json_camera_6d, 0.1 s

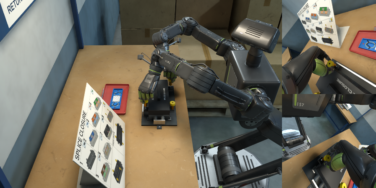R 159 -80 1503, 2 78 63, 42 56 -71, 11, tips 15 28 124, 15 63 125, 7 45 63, -11 42 56, -22 42 51. L 22 27 1374, 3 78 63, 57 -53 63, 10, tips 16 -29 124, 16 -64 125, 7 -45 63, -10 -42 56, -22 -42 51. Base. Camera 996, -2 -78 -63
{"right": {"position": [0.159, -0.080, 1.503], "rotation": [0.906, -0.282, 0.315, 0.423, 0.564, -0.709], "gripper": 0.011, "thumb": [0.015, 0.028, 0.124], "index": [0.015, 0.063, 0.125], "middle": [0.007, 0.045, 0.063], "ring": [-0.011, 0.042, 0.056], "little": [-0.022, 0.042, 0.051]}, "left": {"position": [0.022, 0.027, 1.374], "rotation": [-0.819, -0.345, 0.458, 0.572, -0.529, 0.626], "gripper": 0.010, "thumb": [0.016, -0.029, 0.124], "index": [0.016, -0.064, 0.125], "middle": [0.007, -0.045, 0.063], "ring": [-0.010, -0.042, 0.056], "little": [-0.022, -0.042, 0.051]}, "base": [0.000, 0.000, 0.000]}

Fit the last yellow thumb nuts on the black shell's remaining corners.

{"right": {"position": [0.160, -0.079, 1.503], "rotation": [0.906, -0.280, 0.316, 0.422, 0.564, -0.710], "gripper": 0.000, "thumb": [0.017, 0.042, 0.120], "index": [0.017, 0.050, 0.122], "middle": [0.007, 0.045, 0.063], "ring": [-0.011, 0.043, 0.056], "little": [-0.021, 0.041, 0.052]}, "left": {"position": [0.023, 0.027, 1.374], "rotation": [-0.820, -0.345, 0.457, 0.572, -0.530, 0.626], "gripper": 0.000, "thumb": [0.016, -0.042, 0.121], "index": [0.018, -0.051, 0.121], "middle": [0.007, -0.045, 0.062], "ring": [-0.011, -0.042, 0.057], "little": [-0.022, -0.042, 0.051]}, "base": [0.000, 0.000, 0.000]}
